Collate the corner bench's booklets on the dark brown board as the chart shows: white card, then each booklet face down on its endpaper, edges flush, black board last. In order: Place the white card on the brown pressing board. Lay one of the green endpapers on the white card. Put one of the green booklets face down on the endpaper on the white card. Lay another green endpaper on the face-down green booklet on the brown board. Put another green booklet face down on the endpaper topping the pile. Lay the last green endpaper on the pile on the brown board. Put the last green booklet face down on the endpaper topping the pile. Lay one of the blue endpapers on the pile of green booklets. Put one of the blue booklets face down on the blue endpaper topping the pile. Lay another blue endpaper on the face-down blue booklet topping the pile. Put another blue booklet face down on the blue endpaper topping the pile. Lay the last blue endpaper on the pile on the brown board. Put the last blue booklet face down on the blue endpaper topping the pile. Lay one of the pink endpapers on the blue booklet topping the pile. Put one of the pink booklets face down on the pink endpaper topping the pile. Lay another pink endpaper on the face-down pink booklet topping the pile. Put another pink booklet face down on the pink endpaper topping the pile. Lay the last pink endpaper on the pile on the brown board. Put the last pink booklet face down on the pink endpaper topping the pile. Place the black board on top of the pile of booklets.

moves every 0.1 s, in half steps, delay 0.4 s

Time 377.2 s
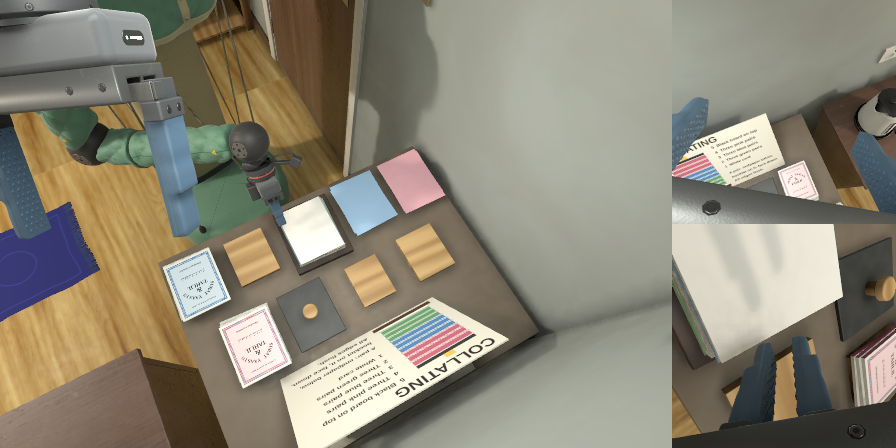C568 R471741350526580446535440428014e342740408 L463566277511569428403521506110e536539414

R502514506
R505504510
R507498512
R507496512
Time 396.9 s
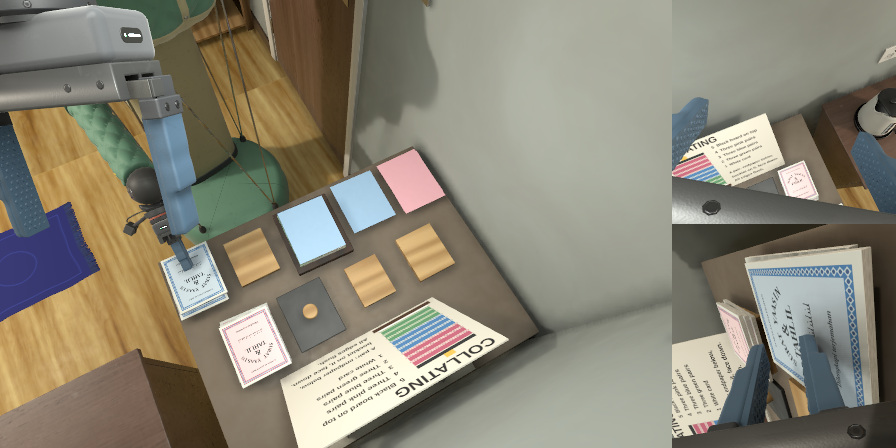C568 R416748324540550423477586545024e312725462 L463566278511569428403521506110e536539414

R482482539
hold
hold
hold
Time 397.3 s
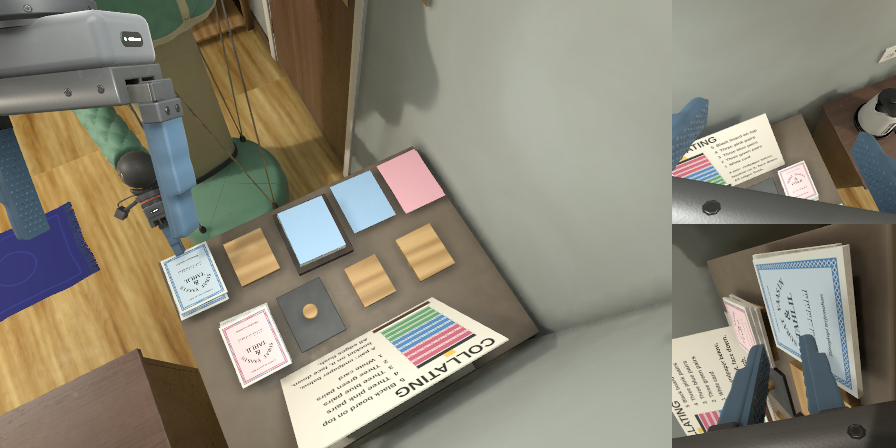C568 R411742334540550423477586545024e307718473 L463566278511569428403521506110e536539414

hold
hold
R496496504
hold
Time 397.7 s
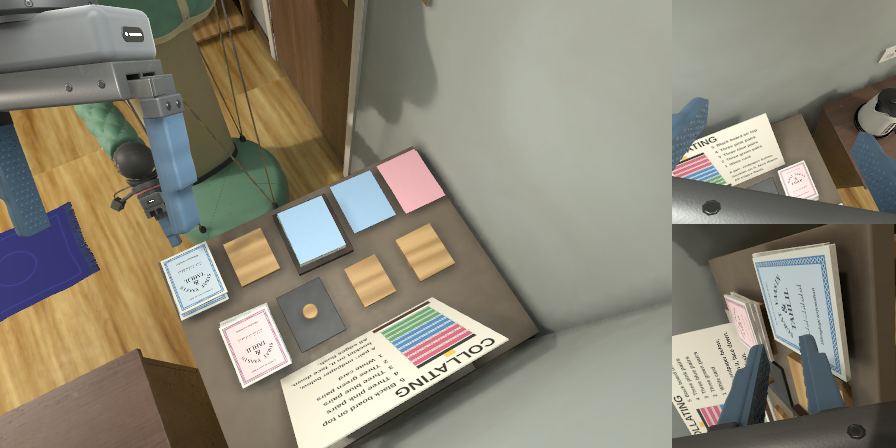C568 R410741336540550423477586545024e307716475 L463566278511569428402521506110e536540414

hold
hold
hold
R498514504498498498500
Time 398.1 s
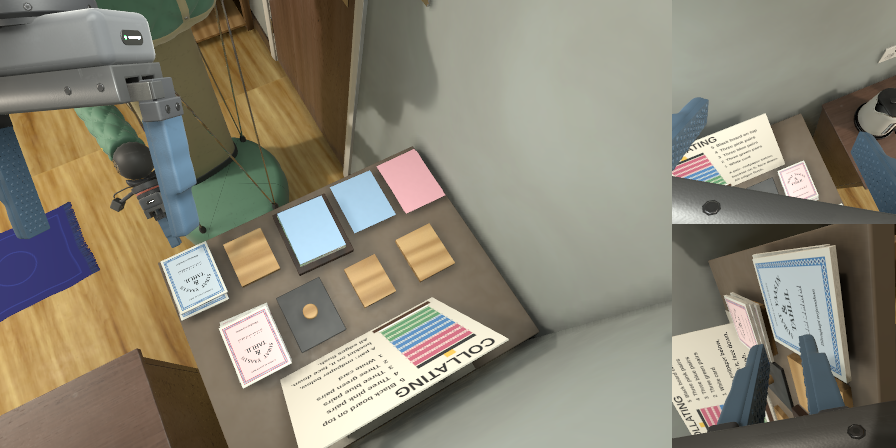C568 R410741336540550423477586545024e307716475 L463566278511569428403521506110e536539414

R496530506496498498500
R496542506494498498500e504498506
R498542506496500498500e508500505
R498540504498500498500e510504501
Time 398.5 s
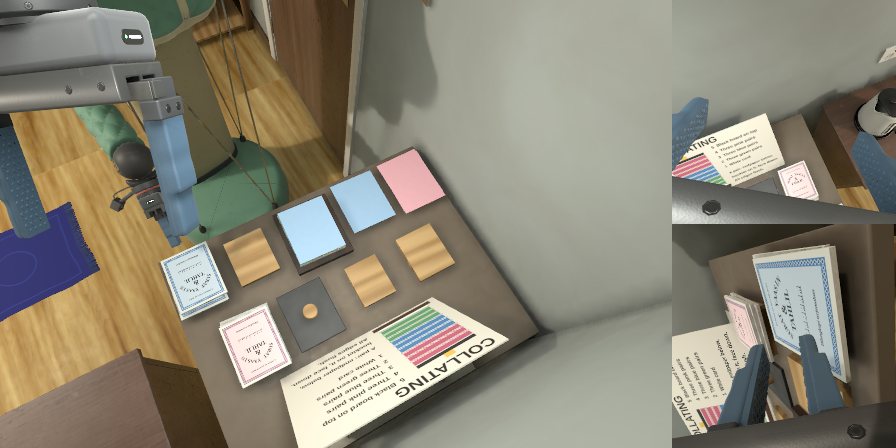C568 R410742336540550423477587544024e306716476 L463566277511569428402521506110e536539414

R498534502e512506497
R502522498e509510491
R504510494e509512485
R507502486e509516477
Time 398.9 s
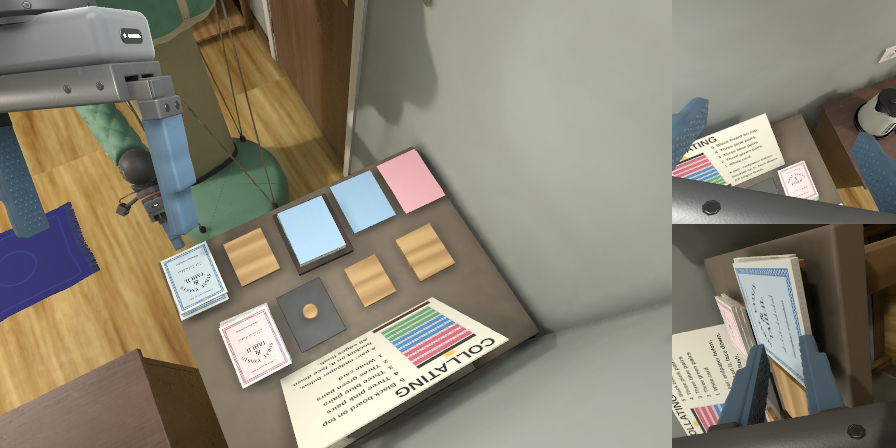C568 R410750337541547422478588542024e307715477 L463566278511569428403521506110e536539414

R509500481e510518471
R507498488e509516477
Re505510488
hold
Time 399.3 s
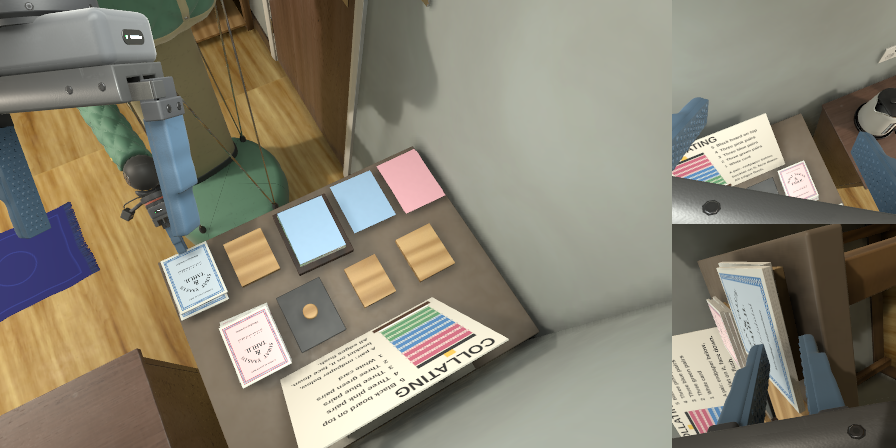C568 R410755335541547422478588541024e309716476 L463566278511569428403521506110e536539414

hold
hold
Re489506481
Re476506469
Re470506464
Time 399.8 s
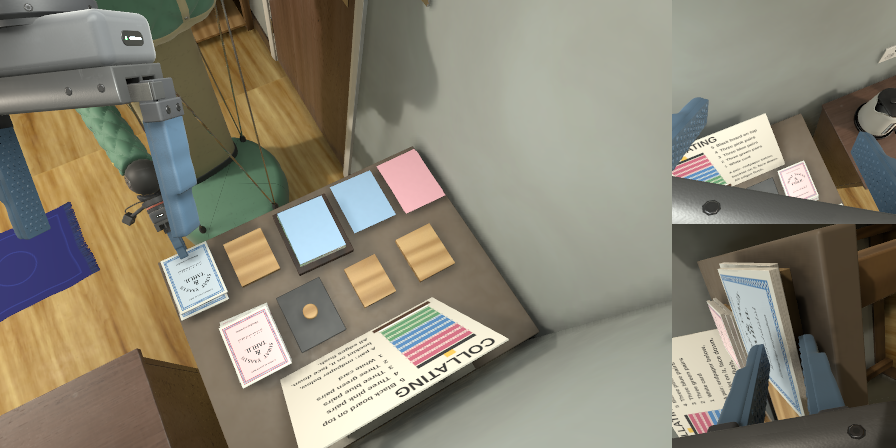C568 R411755333541547422478588542024e309718474 L463566277511569428403521506110e536539414

R500494500498500498500e478504473
R500480500490500495500e506500506
R502466502483500491500
R502460502481500491500
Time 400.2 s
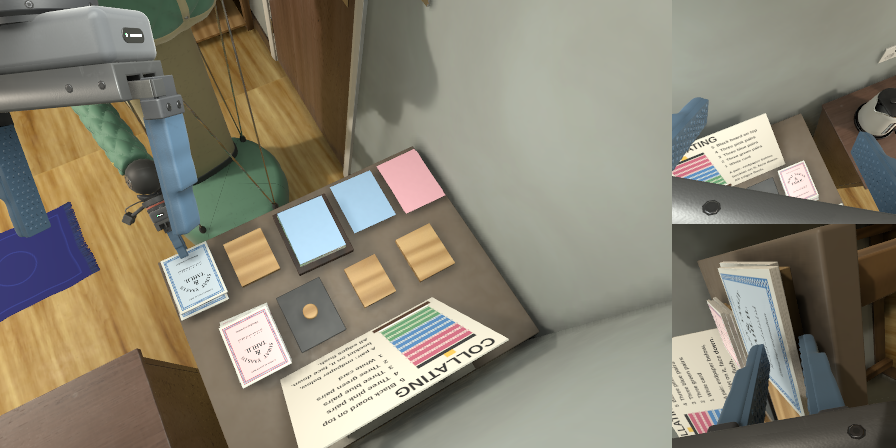C568 R411755333541547422478588541024e306718472 L463566278511569428403521506110e536539414

R502464500483500491476
R500478500490500495500
hold
hold
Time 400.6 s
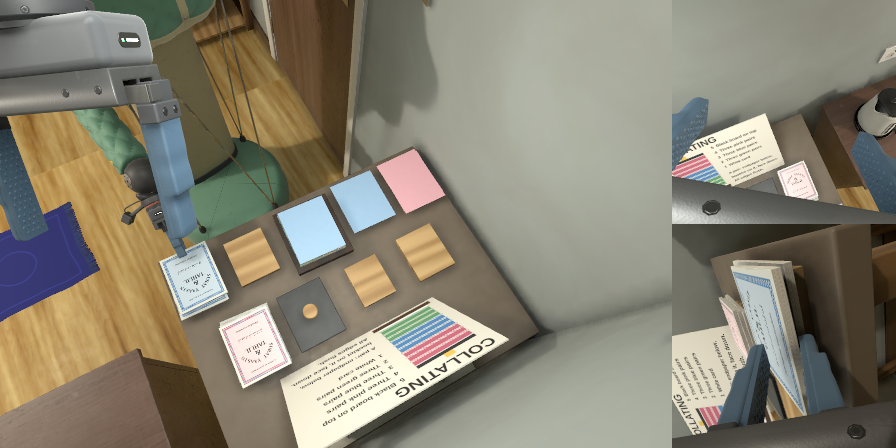C568 R411752333543541419481591536024e306717473 L462566277511569428403521506110e536539414

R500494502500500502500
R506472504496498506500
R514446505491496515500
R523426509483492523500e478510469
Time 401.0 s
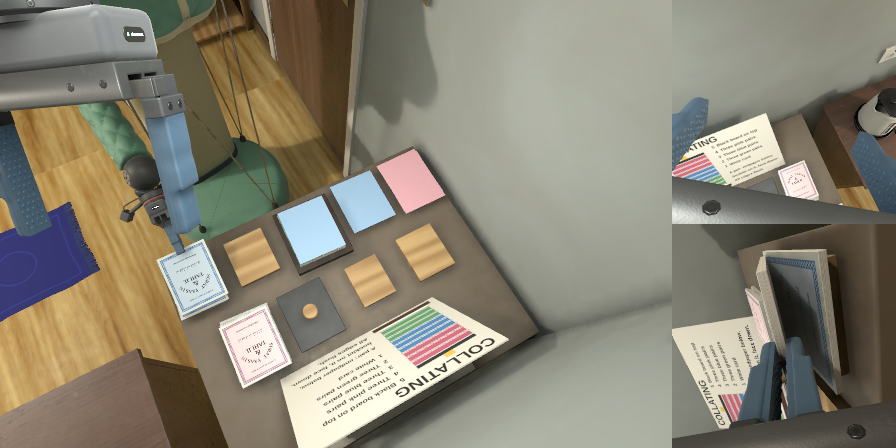C568 R412747333545532416485595528006e310716478 L463566278511569428402521506110e536539414

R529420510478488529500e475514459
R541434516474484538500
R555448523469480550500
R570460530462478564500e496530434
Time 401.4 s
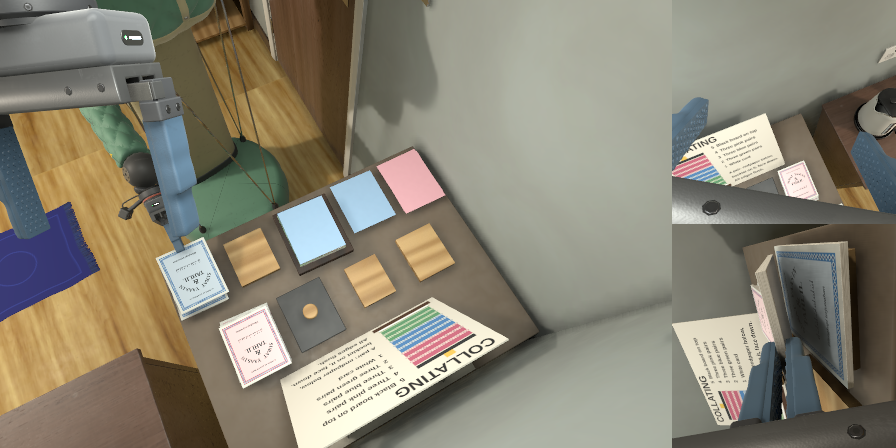C568 R413742333544532416480595525006e309716478 L463566277511569428403521506110e536539414

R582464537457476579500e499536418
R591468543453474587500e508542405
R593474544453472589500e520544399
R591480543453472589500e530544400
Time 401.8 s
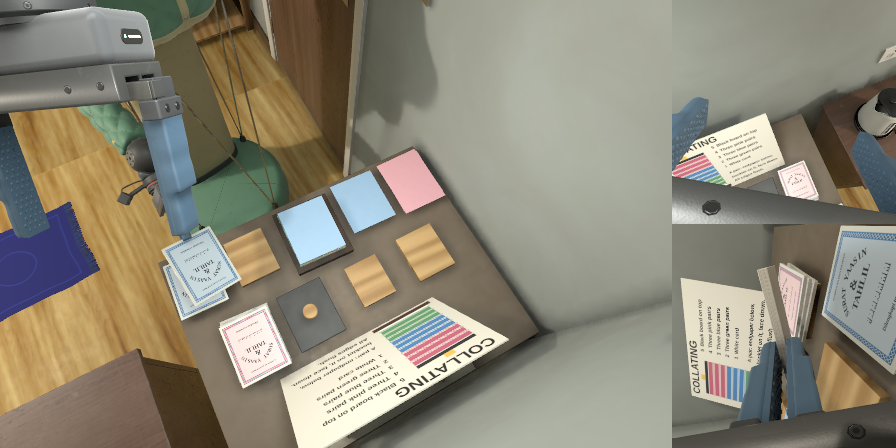C568 R423727337545528415447585501005e305720467 L463566278511569428403521506110e536539414

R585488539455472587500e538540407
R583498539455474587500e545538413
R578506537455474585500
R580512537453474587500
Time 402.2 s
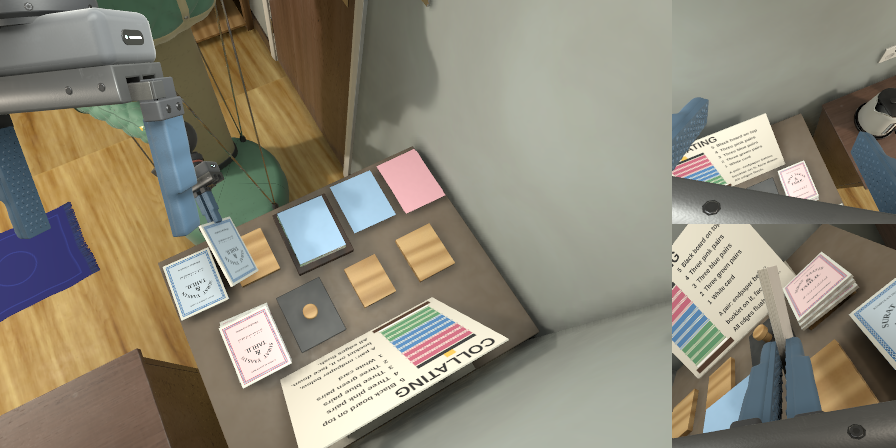C568 R442722345543527414412533466005e308728449 L463566277511569428403521506110e536539414

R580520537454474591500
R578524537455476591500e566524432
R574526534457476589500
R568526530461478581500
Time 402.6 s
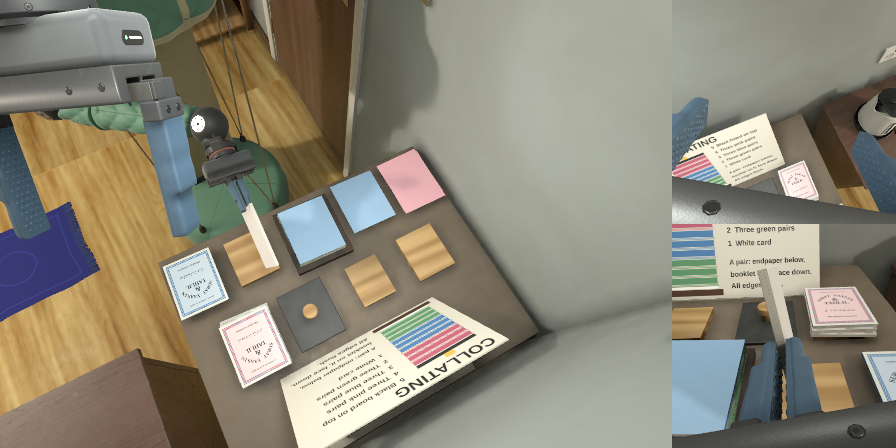C568 R458722353543525413421463451005e317735433 L463566277511569428403521506110e536539414

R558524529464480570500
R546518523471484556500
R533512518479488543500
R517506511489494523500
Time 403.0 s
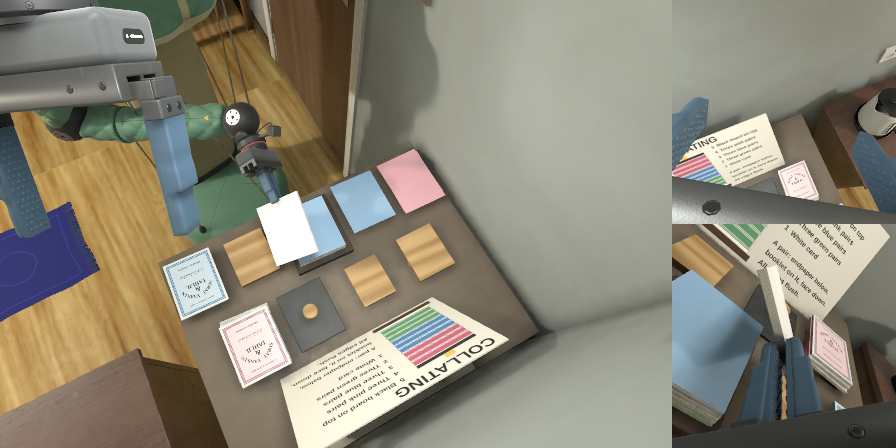C568 R475727360542524412471412462005e330739422 L463566278511569428403521506110e536539414

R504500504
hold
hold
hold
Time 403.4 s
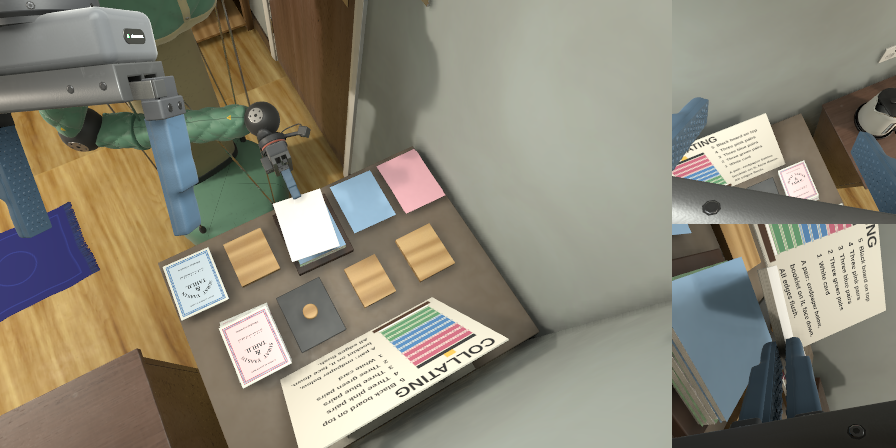C568 R483731364542523412509403479005e336740418 L463566278511569428403521506110e536539414

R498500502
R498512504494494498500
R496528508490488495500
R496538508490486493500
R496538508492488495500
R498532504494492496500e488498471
